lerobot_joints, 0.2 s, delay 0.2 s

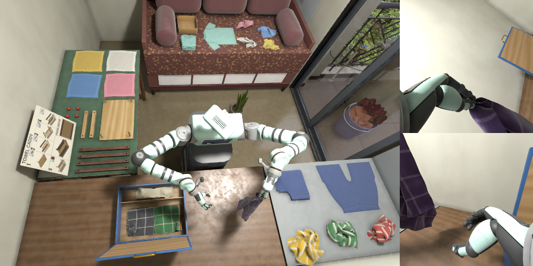R joints 101 84 -80 129 78 -37 111, 500 -92 253, -2 71 -70, 100 3 0, 40, tips 13 13 104, 17 66 105, 4 66 105. L joints 139 77 -79 101 109 -66 51, 546 120 530, 49 -16 -86, -72 48 -50, 0, tips 12 -33 106, 21 -40 105, 4 -41 106. Torso joints 165. Base. Camera 715 -296 1580, -44 13 -89, 10 99 9
{"right_j1.pos": 101.2, "right_j2.pos": 84.1, "right_j3.pos": -79.7, "right_j4.pos": 129.1, "right_j5.pos": 77.7, "right_j6.pos": -37.5, "right_j7.pos": 110.7, "right_grip.pos": 50, "right_thumb_x.pos": 12.8, "right_thumb_y.pos": 12.9, "right_thumb_z.pos": 104.3, "right_index_x.pos": 17.5, "right_index_y.pos": 65.8, "right_index_z.pos": 105.0, "right_middle_x.pos": 3.6, "right_middle_y.pos": 65.8, "right_middle_z.pos": 105.3, "left_j1.pos": 139.1, "left_j2.pos": 76.9, "left_j3.pos": -78.6, "left_j4.pos": 101.0, "left_j5.pos": 108.8, "left_j6.pos": -66.2, "left_j7.pos": 51.3, "left_grip.pos": 0, "left_thumb_x.pos": 12.1, "left_thumb_y.pos": -33.2, "left_thumb_z.pos": 105.5, "left_index_x.pos": 20.7, "left_index_y.pos": -40.2, "left_index_z.pos": 104.9, "left_middle_x.pos": 3.8, "left_middle_y.pos": -41.0, "left_middle_z.pos": 106.1, "t1.pos": 165.0, "forward.pos": 0.0, "left.pos": 0.0, "turn_left.pos": 0.0}

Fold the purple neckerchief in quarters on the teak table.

{"right_j1.pos": 101.8, "right_j2.pos": 82.1, "right_j3.pos": -79.5, "right_j4.pos": 126.7, "right_j5.pos": 80.5, "right_j6.pos": -35.9, "right_j7.pos": 107.8, "right_grip.pos": 50, "right_thumb_x.pos": 12.8, "right_thumb_y.pos": 12.7, "right_thumb_z.pos": 104.3, "right_index_x.pos": 17.4, "right_index_y.pos": 65.9, "right_index_z.pos": 105.0, "right_middle_x.pos": 3.6, "right_middle_y.pos": 65.5, "right_middle_z.pos": 105.2, "left_j1.pos": 134.0, "left_j2.pos": 77.8, "left_j3.pos": -74.1, "left_j4.pos": 97.4, "left_j5.pos": 117.8, "left_j6.pos": -61.8, "left_j7.pos": 34.8, "left_grip.pos": 0, "left_thumb_x.pos": 14.4, "left_thumb_y.pos": -54.5, "left_thumb_z.pos": 96.9, "left_index_x.pos": 16.1, "left_index_y.pos": -29.7, "left_index_z.pos": 100.0, "left_middle_x.pos": 4.0, "left_middle_y.pos": -33.4, "left_middle_z.pos": 102.4, "t1.pos": 165.0, "forward.pos": 0.0, "left.pos": 0.0, "turn_left.pos": 0.0}
